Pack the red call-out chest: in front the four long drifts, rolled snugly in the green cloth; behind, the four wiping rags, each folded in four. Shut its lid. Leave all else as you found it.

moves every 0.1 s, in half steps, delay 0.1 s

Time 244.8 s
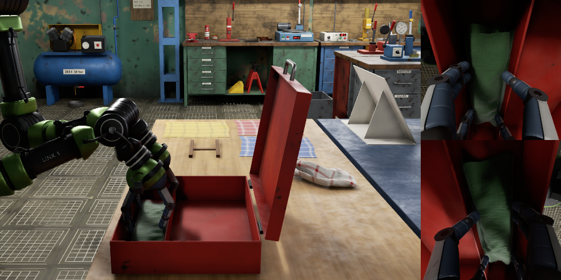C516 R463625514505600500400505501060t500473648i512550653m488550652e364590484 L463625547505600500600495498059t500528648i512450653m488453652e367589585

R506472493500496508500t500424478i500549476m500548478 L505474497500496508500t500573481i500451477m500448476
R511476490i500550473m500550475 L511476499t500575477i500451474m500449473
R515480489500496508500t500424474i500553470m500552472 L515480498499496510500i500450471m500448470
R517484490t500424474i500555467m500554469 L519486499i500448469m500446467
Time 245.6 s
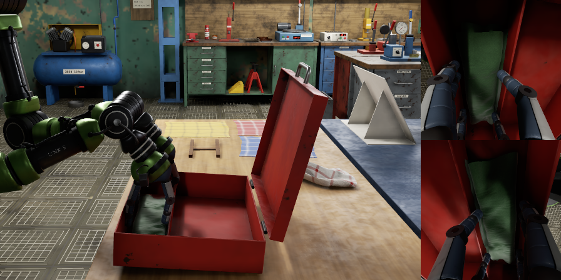C516 R466621514503600500400503500067t500476654i512560653m488560653e368589485 L466621546504600499600496500067t500520651i512436651m488436652e371588583

Rt500422475i500545472m500548469 L510496502i500454469m500454469
Ri500543474m500546471 Lm500455470
Ri500541475m500545472 Li500455470m500455471
Ri500539476m500543473 Li500456471
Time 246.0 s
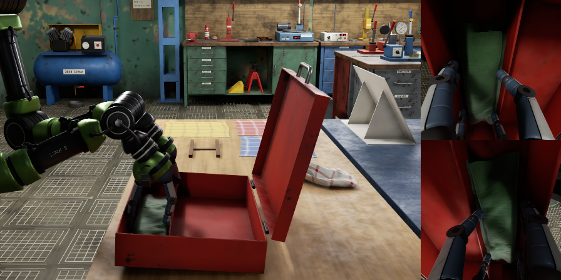C516 R467621513503600501400503499067t500478653i512561653m488562653e369589485 L467621546505600500600495500066t500519651i512434651m488436650e372588583

Ri500538477m500542474 Lt500583477i500458472
Ri500536477m500541474 Lt500584476i500459473
Ri500535478m500540475 Li500459474m500454471
Rm500538476 Lt500583477
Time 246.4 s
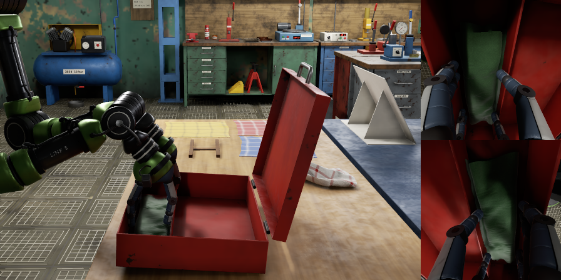C516 R467621513503600501400503499064t500477653i512555651m488561653e369589485 L467621546505600500600495500066t500519652i512435650m488435650e372588583

Ri500543479m500536477 Lm500454471
Ri500547479m500535479 Li500458474
Ri500549478m500538480 Lt500583476
Ri500550476m500541480
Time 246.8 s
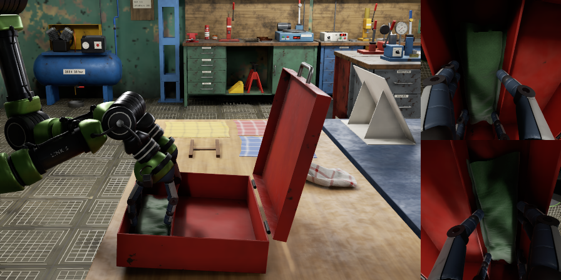C516 R468621513504600501400504499060t500479653i512555650m488557650e369589485 L468621546505600499600495500066t500519652i512436650m488436651e372588583

Ri500549474m500543478 Li500456473
Ri500549473m500545478
Ri500549472m500546477 Li500455472
Ri500549471m500547475 Lm500455471
Ri500549470m500547474
Rm500547473 Li500455471
Ri500549469m500547472
Rm500547471
Rm500548470
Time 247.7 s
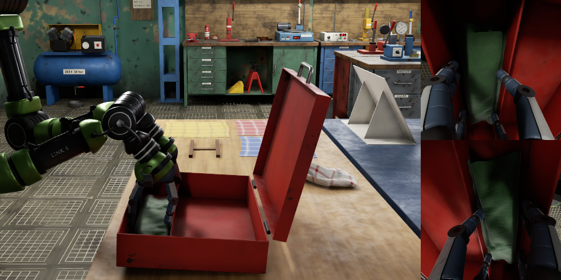C516 R468621513504600500400504499066t500480653i512563651m488563651e369589485 L468621546505600499600495500066t500519652i512435650m488435651e372588583

Li500454470
Rm500548469
Ri500547469m500548469
Ri500547470
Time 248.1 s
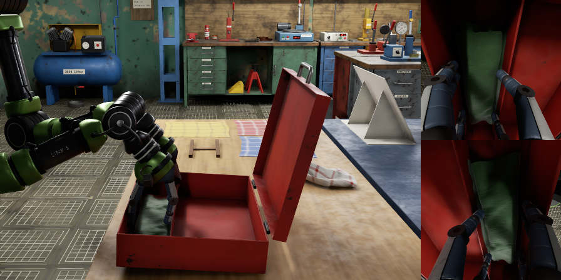C516 R468621513504600500400504499066t500480653i512563652m488563651e369589485 L468621546505600499600495500067t500519652i512435650m488435651e372588583

Ri500546470
Ri500546471m500548469
Ri500545471m500547469
Ri500544472m500546470
Ri500543473m500546471 Li500455470
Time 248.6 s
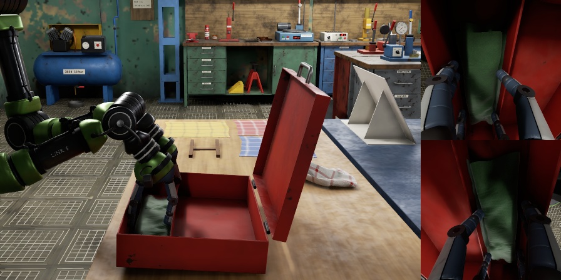C516 R468621513503600501400503499066t500479653i512562652m488562652e369589485 L468621546505600500600495500067t500519652i512435651m488435651e372588583

Ri500542473
Ri500541474
Ri500539475m500547471 Li500455471
Ri500538477
Ri500536477m500548470
Ri500534478 Li500455470
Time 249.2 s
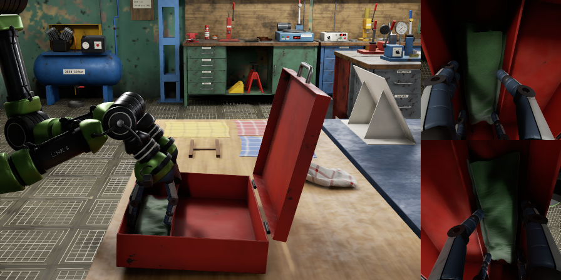C516 R468621513503600500400503499066t500479653i512562653m488562651e370589485 L468621546505600500600495500067t500519652i512435650m488435651e372588583

Ri500533479
Rm500549470 Li500454470m500455471
Ri500540480
Ri500543480m500549469 Li500454470
Ri500545479 Li500454469
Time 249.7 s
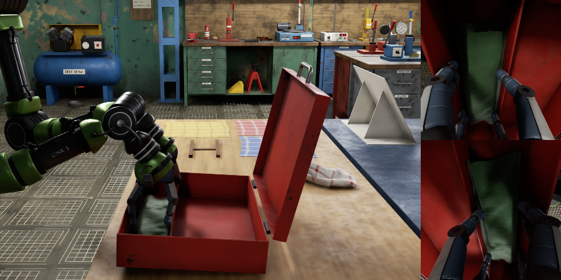C516 R468621513503600500400503499063t500480653i512556650m488563651e369589485 L468621546505600499600495500067t500519652i512435650m488435651e372588583

Ri500547477 Li500454469
Ri500548475 Li500454469
Ri500549474 Li500455470
Ri500549472 Li500456471
Ri500549471 Li500457471
Rm500547469 Li500457472
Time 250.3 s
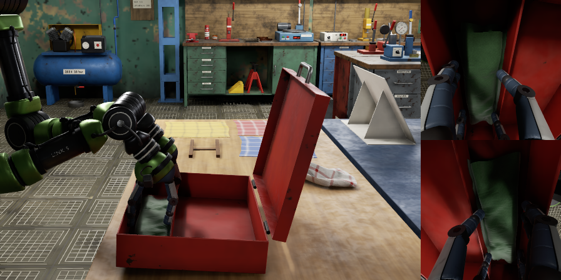C516 R468621513503600500400503499066t500480653i512563651m488563651e370589485 L467621546505600500600495500067t500519652i512435651m488436651e372588583

Ri500548470 Li500458473
Li500457473
Rm500546469 Lm500454470
Rm500545470 Li500455472
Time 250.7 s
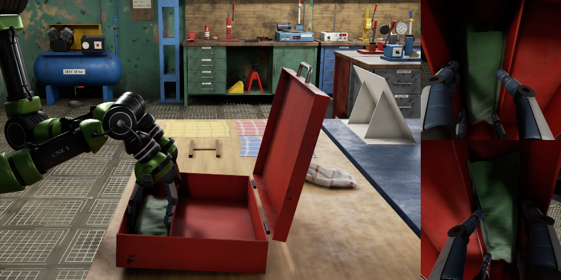C516 R468621513503600501400503499066t500479653i512562652m488563652e370589485 L468621546505600499600495500066t500519652i512435650m488435650e372588583

Rm500544471
Ri500547470m500543473 Li500454471
Rm500542473
Rm500541474
Rm500539475 Li500454470
Rm500537476
Rm500536477
Ri500548470m500534478
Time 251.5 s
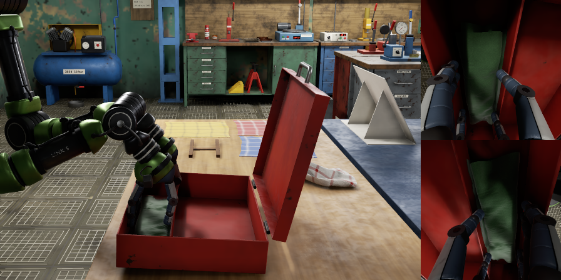C516 R468621513503600501400503499066t500479653i512562651m488563653e370589485 L468621546505600500600495500067t500519652i512435651m488436651e372588583

Rm500533479
Li500455470
Ri500548469m500540480 Li500456471
R497494495m500543479 L499496504i500457471
R497496495i500549469m500545478 L499498504i500458472m500453469
R495500497m500547477 L497502503i500459473
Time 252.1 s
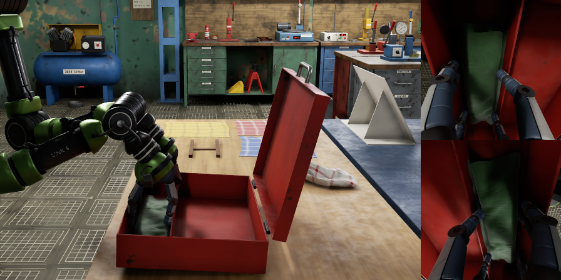C516 R468621513503600500400503499063t500480653i512561651m488557650e370589485 L468621546504600500600496500067t500519652i512435651m488436651e372588583

R495504497i500550468m500548475 L497504505i500460473
R493506496i500549468m500548474 L497506505i500461475m500453469
R493508496m500549472 L497508503i500462475m500453469
R493510496i500549468m500549471 L497510503t500583475i500463476m500454470
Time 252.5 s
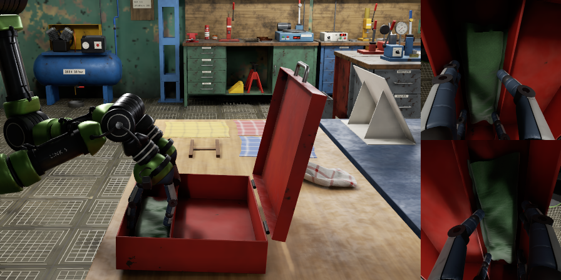C516 R468623513505600500400505499065t500479653i512563652m488561651e369589485 L467622546506600499600494500067t500520652i512436652m488437652e371588583

R493510496m500549470 L497512503i500465477
R493512496i500548469 L497512503i500466478m500454471
R493512496m500549468 L497514503i500467479
R493512496i500547469m500549468 L497512503
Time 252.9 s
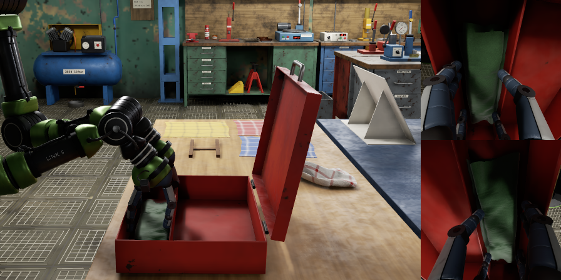C516 R467624513507600501400507499066t500479653i512562652m488562651e367589484 L466624546508600500600492500064t500521653i512441650m488438651e369589584

R493510496i500547470m500549468 L497510503i500460480
Ri500547470m500549468 L499508504i500457479
Ri500546471m500549469 Li500455478
Ri500546471m500548469 Li500453477
Ri500545472m500548470 Li500452475
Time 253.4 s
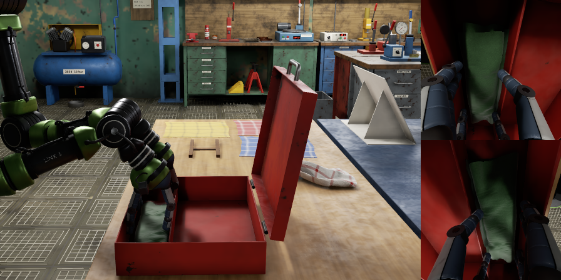C516 R466625513507600501400507499066t500477653i512561653m488561652e366589484 L466625546508600499600492500064t500521653i512442650m488438651e369589584

Ri500544473m500548471 Li500452473
Ri500543474 Li500452472m500453471
Ri500541475m500548471 Li500451471
Ri500540476 Li500451470
Ri500538477 Li500451469
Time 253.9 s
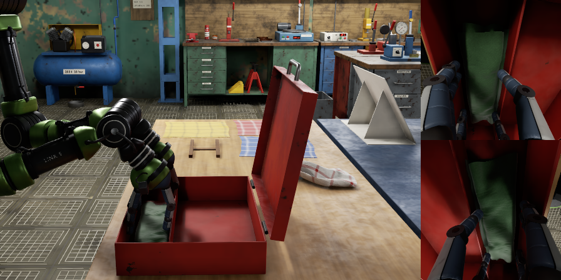C516 R466625513507600501400507499066t500477653i512560653m488560652e366589484 L466625546508600499600492500066t500521652i512437651m488438651e369589584

Ri500537477m500549470
Ri500535478m500550470 Lm500453470
Ri500538480m500551470 Li500451468
Ri500543480m500551469
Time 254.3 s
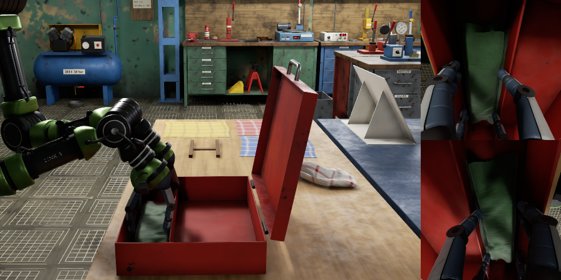C516 R467625513507600500400507499062t500477653i512554651m488559652e366589484 L466625546507600500600493500066t500521653i512437651m488438651e369589584

Ri500545480m500551469 Lm500452470
Ri500547478 L497506505i500452469m500451470
Ri500550476m500550468 Lm500451469
Ri500552475m500550469 Lm500451469
